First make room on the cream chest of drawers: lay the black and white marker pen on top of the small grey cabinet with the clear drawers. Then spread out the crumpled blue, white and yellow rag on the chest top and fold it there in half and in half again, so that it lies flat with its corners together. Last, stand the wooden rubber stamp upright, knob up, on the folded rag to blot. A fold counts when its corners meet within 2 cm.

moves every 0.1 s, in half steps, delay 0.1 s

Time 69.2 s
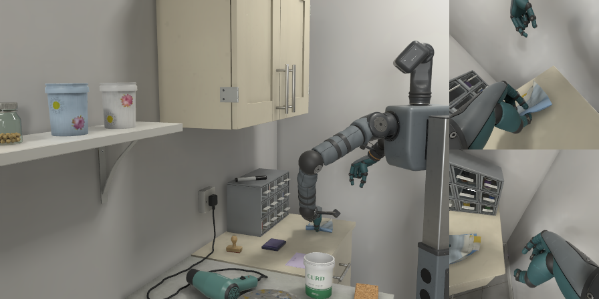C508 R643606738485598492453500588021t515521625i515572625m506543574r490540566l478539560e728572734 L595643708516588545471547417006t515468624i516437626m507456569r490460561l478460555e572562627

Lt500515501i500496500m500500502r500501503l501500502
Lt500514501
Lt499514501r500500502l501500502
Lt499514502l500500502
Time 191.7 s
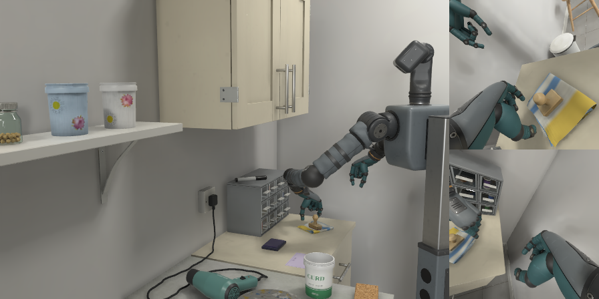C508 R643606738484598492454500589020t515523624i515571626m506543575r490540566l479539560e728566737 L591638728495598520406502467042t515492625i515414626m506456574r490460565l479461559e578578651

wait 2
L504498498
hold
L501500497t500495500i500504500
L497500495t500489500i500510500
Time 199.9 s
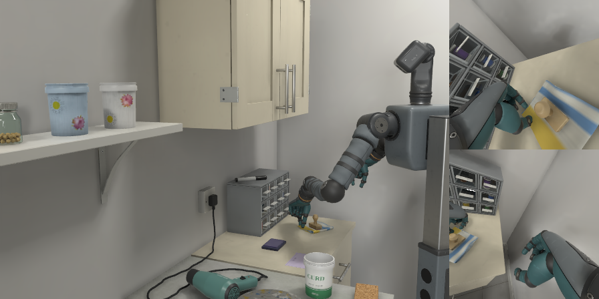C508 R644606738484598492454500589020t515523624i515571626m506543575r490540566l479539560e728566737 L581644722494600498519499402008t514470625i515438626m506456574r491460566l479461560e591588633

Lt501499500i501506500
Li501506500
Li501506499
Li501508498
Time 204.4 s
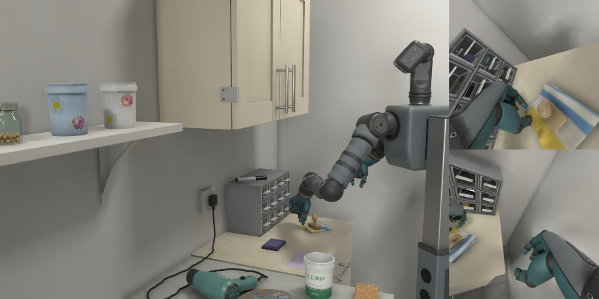C508 R643606738484598492454500589020t515523624i515571626m506543575r490540566l479539560e728566737 L581640721493600498519499402007t515469624i515438625m507457574r490460566l478461559e590586631

L504488498
hold
hold
hold
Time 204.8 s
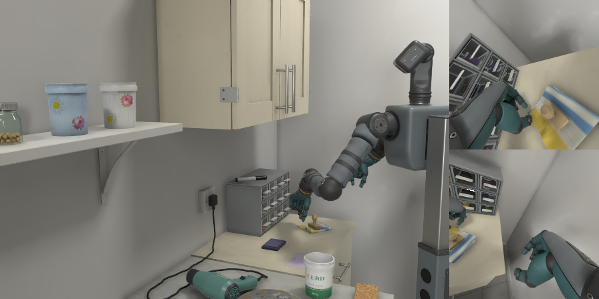C508 R643606738484598492454500589020t515523624i515571626m506543575r490540566l479539560e728566737 L581637721493600497519499402007t515469624i515438625m507457574r490460566l478461559e589585631

L500508500500506500500
L498516501497514499500
L496522502497520499500
L496524502498520501500
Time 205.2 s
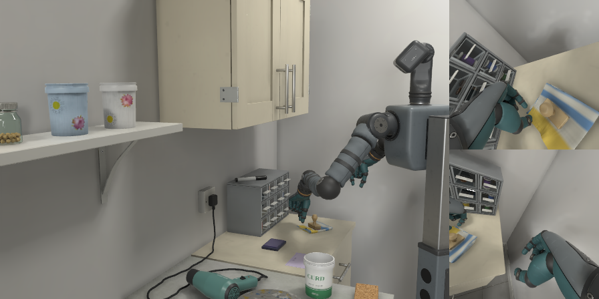C508 R643606738484598492454500589020t515523624i515571626m506543575r490540566l479539560e728566737 L580639721494600496512497401007t515469624i515438625m507457574r490460566l478461559e588584632

L498522501498516501500
L498518501500510500500
L501514497500504500500
L503512496
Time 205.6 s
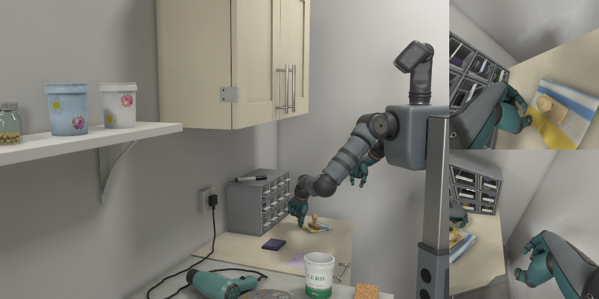C508 R643606738484598492454500589020t515523624i515571626m506543575r490540566l479539560e728566737 L579644721493600496502496400007t515469624i515438625m507457574r490460566l478461559e585583634

L504508498
hold
hold
Lt500498500i500502500
Lt500495500i500504500
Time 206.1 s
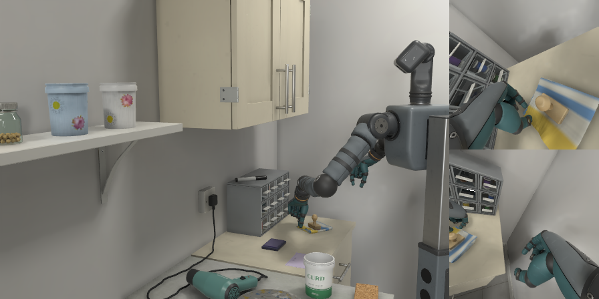C508 R643606738484598492454500589020t515523624i515571626m506543575r490540566l479539560e728566737 L579645722493600496502496400007t515469624i515438625m507457574r490460566l478461559e585583634

hold
Lt501495500i501504500
Lt501497499
Lt501493498i501506498m500500498r500500499l501500499
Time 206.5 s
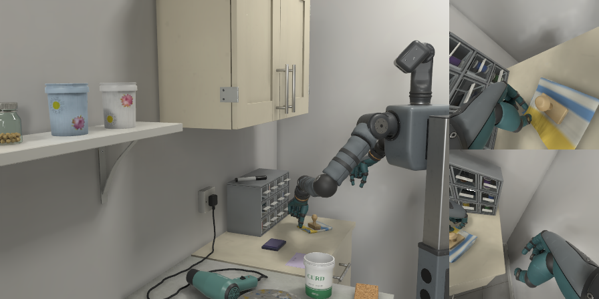C508 R643606738484598492454500589020t515523624i515571626m506543575r490540566l479539560e728566737 L579645721493600496502496400002t514466625i516442626m507457574r490460566l478461559e585583634

Lt502489497i502510497m500500497r500500497l501500497
L503506496i501509497m500500497
Lm500500497r500500497
Lm500500497r500500497l501500498
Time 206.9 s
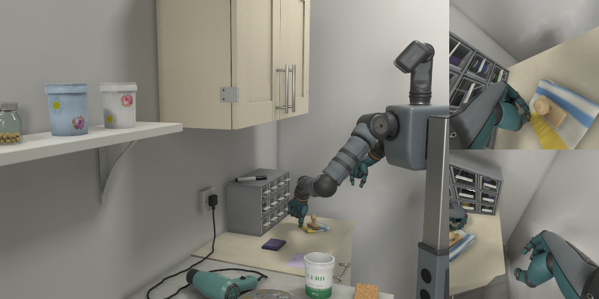C508 R643606738484598492454500589020t515523624i515571626m506543575r490540566l479539560e728566737 L579645722493600496502496400000t515461623i517447624m507457571r490460563l479461557e585583634

L505506496i501506498m500500497l501500498
L504506494t501493498m500500497r500500497l500500498
Lm500500497r500500497l500500498
L504506494m500500497l500500498
Lm500500497r500499497l500499498
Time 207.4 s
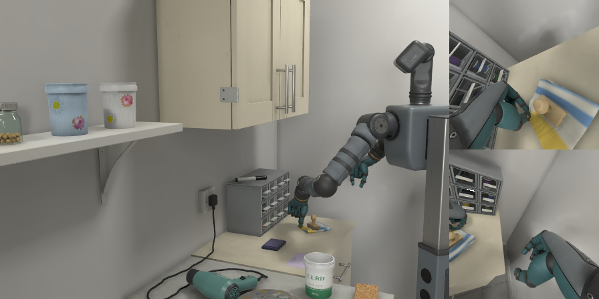C508 R643606738484598492454500589020t515523624i515571626m506543575r490540566l479539560e728566737 L579645721493600497502497400000t515460623i517447624m507456567r491460560l479461554e585583634

Lt501494498i501506498m500500497l500499498
L504504494t501495498m500499498
L504502494i501505498m500499498r499499499l500499499
L503498496t501496499
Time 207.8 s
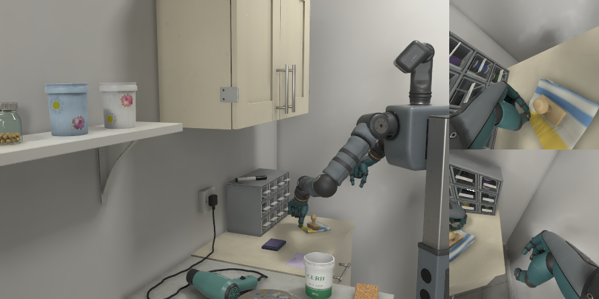C508 R643606738484598492454500589020t515523624i515571626m506543575r490540566l479539560e728566737 L579645721493600497501497400000t515460623i517446625m507456564r491459557l479460552e585583633

L503498496r499498499
Lt501495499i501506498l500499500
Li501506498
hold
hold
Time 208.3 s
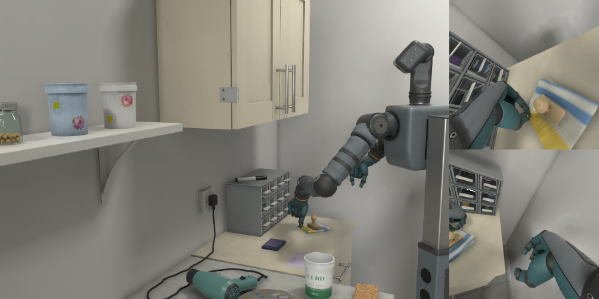C508 R643606738484598492454500589020t515523624i515571626m506543575r490540566l479539560e728566737 L579644721493600496502496400000t516460623i517447624m507455563r490457556l478458551e585583633

L504498498t500499499i500502499m500500502r500500502l501501501
L504496498t500505500i499496500m500501507r500501504l500501503
L502494499t500509501i499491501r500501506l501502504
L502492499t500509501i499490501m499501509r500501504l501502507
L502490499i499494501
L502490499r500500502l500501504
